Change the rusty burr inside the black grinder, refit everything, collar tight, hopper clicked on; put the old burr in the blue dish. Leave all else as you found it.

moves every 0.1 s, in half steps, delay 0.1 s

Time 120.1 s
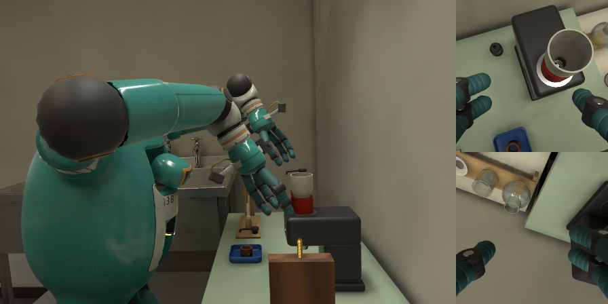C507 R522548411549587498472517594067t500458645i512541647m488541646e461500345 L536535483546586478457500409074t500546645i512455646m488455646e508500569

L490506603500476504500
L492506603500476504500
L493506595500478502500
L493504575500484502500
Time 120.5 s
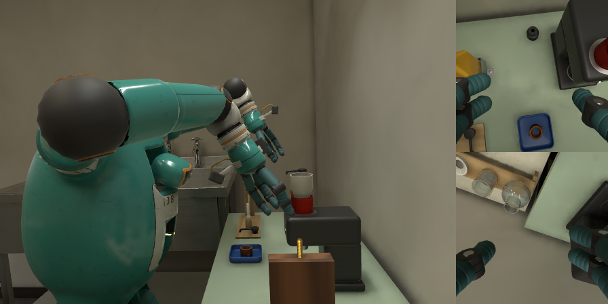C507 R522548412549587498472517594067t500458645i512541647m488541646e461500345 L534536507547587487474500403074t500546645i512455646m488455646e496499587

L495504553502488502500
L498502524
hold
hold
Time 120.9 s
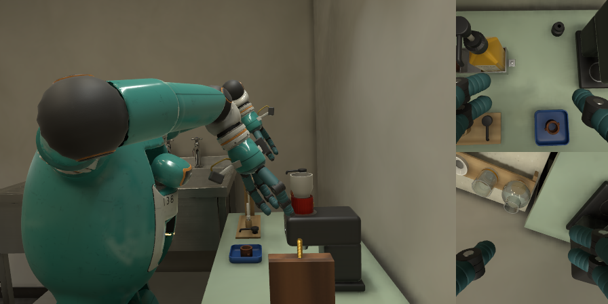C507 R522548412549587498472517594067t500458645i512541647m488541646e461500345 L532537519547588492483500401074t500546645i512455646m488455646e488498595

L500500500
hold
hold
hold
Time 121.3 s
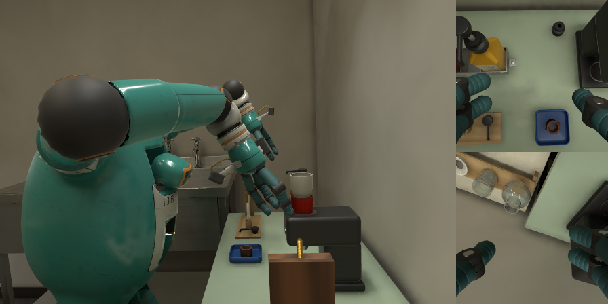C507 R522548412549587498472517594067t500458645i512541647m488541646e461500345 L532537519547588492483500401074t500546645i512455646m488455646e488498595

hold
hold
hold
hold
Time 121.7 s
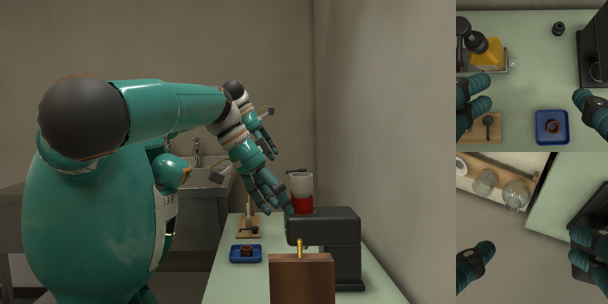C507 R522548412549587498472517594067t500458645i512541647m488541646e461500345 L532537519547588492483500401074t500546645i512455646m488455646e488498595

done
